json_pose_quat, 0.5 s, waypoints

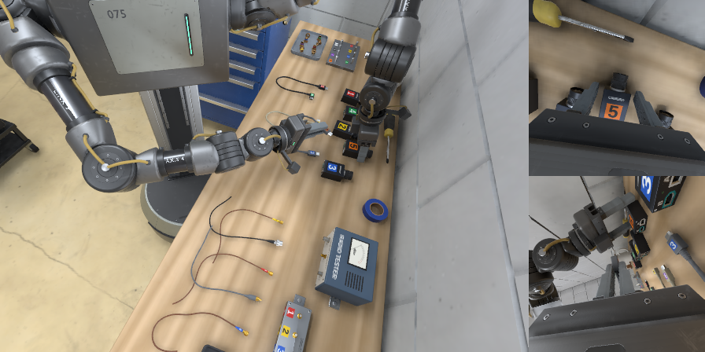R 361 378 97, -15 98 -10, -9 -12 -99, 9. L 413 517 24, 14 18 -97, 83 -55 2, 62. Camera 768 16 609, -49 26 -83, 32 94 11
{"right": {"position": [0.361, 0.378, 0.097], "rotation": [0.664, -0.743, -0.019, 0.086], "gripper": 0.009}, "left": {"position": [0.413, 0.517, 0.024], "rotation": [0.046, -0.875, -0.471, -0.103], "gripper": 0.062}}

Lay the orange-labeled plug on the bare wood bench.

{"right": {"gripper": 0.000}, "left": {"position": [0.404, 0.485, 0.087], "rotation": [0.029, -0.907, -0.418, -0.041]}}
